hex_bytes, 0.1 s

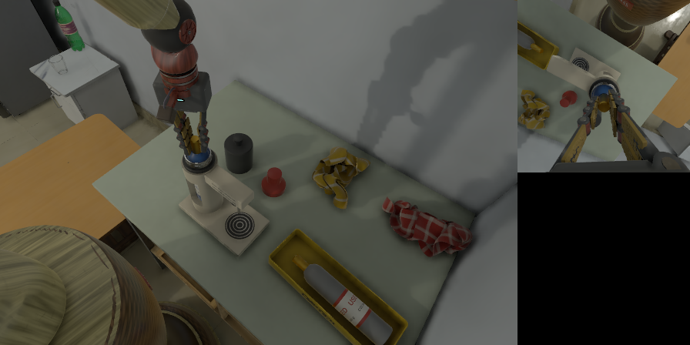R -131 532 462, 0 100 2, -99 0 15, 20. Camera 801, 1 81 58, 100 -2 0

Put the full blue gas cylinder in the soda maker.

8057FD81880080080092A
